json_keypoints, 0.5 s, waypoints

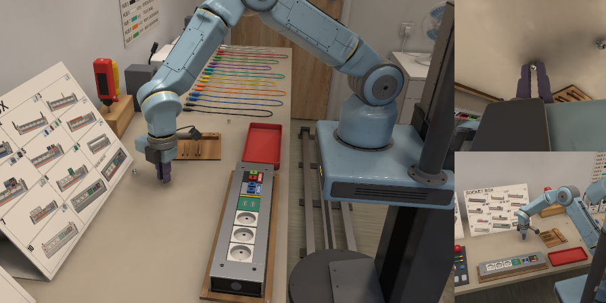R 571 268 873, 1 0 -100, 86 -50 1, 10. Base. Camera 332 1052 1405, 10 -86 -50, -99 -12 1
{"arm": {"points": [570.4, 268.1, 992.6, 558.2, 275.4, 872.5, 583.8, 260.5, 872.7]}, "base": [0.0, 0.0, 0.000]}

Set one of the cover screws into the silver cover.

{"arm": {"points": [567.5, 268.0, 1010.2, 559.5, 272.8, 890.1, 576.8, 262.7, 890.3]}, "base": [0.0, -0.2, 0.000]}
